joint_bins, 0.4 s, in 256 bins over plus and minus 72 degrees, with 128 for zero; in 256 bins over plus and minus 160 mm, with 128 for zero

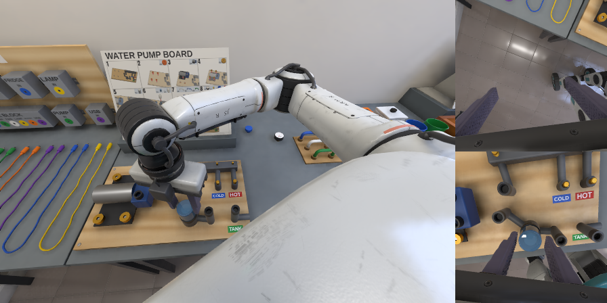R joints 81 23 -82 119 -95 98 141, 333 -48 108, 0 0 -100, -72 -70 0, 52. L joints 143 85 -115 112 -74 114 -150, 330 431 270, 0 0 -100, 0 -100 0, 128. Torso joints 393. Base. Head -34 49. Camera 135 -43 509, 54 -37 -76, -56 -83 0

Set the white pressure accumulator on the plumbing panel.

132 155 135 137 137 131 90 151 128 128 128 128 128 128 128 255 129 128 128 128 128 128
